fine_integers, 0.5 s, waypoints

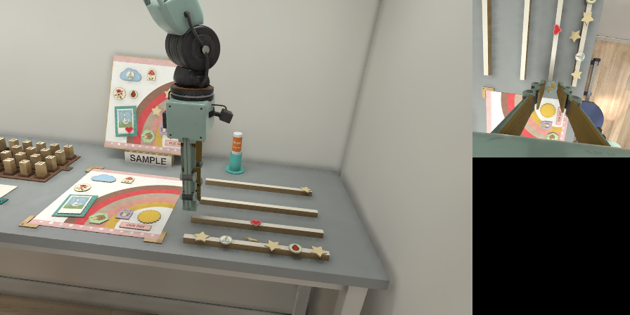R 458 -570 75, 0 -2 -100, -100 3 0, 35. Camera -198 -687 464, 92 3 -39, 6 -99 8
45808,-56976,7473,21799,-22411,308,3471

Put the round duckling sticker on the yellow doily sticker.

45865,-46802,4957,21636,-22801,56,3094
